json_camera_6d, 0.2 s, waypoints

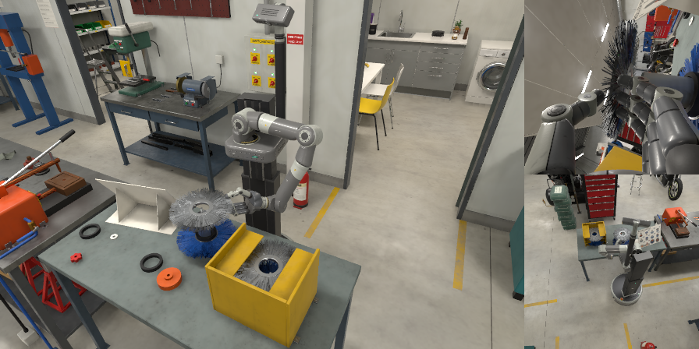R -165 125 1585, -90 -10 -43, -29 86 42, 18, tips 0 -24 177, 30 17 177, 0 18 177, -30 19 177. Base. Camera 1192, -4 -83 -55
{"arm": {"position": [-0.165, 0.125, 1.585], "rotation": [-0.331, -0.503, 0.798, -0.293, 0.859, 0.419], "gripper": 0.018, "thumb": [0.000, -0.024, 0.177], "index": [0.030, 0.017, 0.177], "middle": [0.000, 0.018, 0.177], "ring": [-0.030, 0.019, 0.177]}, "base": [0.000, 0.000, 0.000]}

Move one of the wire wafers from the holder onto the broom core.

{"arm": {"position": [-0.165, 0.140, 1.596], "rotation": [-0.331, -0.504, 0.798, -0.286, 0.859, 0.424], "gripper": 0.003, "thumb": [0.000, 0.006, 0.162], "index": [0.030, 0.007, 0.175], "middle": [0.000, 0.007, 0.174], "ring": [-0.030, 0.007, 0.174]}, "base": [0.000, 0.000, 0.000]}
